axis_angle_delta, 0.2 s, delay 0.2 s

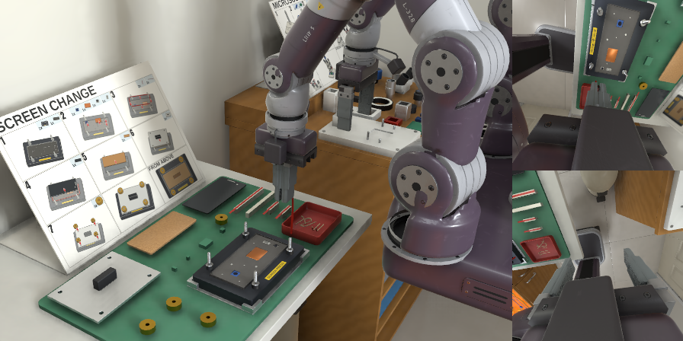R 345 -187 177, 0 0 -100, 0 -100 0, 94. L 329 137 148, 0 -1 -100, 100 1 0, 3. Base. Camera -127 947 682, 47 -75 -47, -84 -54 1

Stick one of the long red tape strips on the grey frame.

right position: 0.0 0.0 0.0; rotation: -0.98 0.20 -0.02 0.1
left position: -0.3 7.4 -2.5; rotation: 0.97 0.26 -0.04 0.8; gripper: 0.0
base: 0.0 0.0 0.0
